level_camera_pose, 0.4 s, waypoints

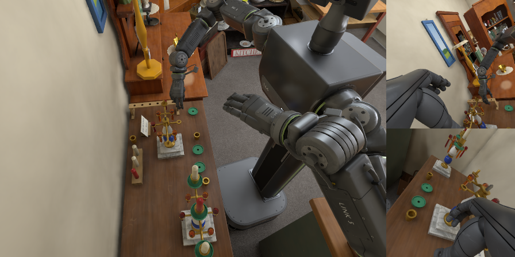R -54 763 697, 10 99 1, -18 3 -98, 46, tips 13 10 105, 20 68 105, 6 69 106, -8 34 55, -18 33 50. L 128 389 317, -12 88 46, 67 42 -62, 81, tips 13 10 103, 18 -89 104, 3 -90 105, -11 -90 102, -24 -88 86. Base. Camera 951, 0 81 58, 100 0 0
R487691424510599501482503402046t500500500i500500500m500500500r500500500l500500500 L532597329488588546567542438081t500500500i500500500m500500500r500500500l500500500 B500500500

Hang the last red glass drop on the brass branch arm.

R462707451500600500455500411046
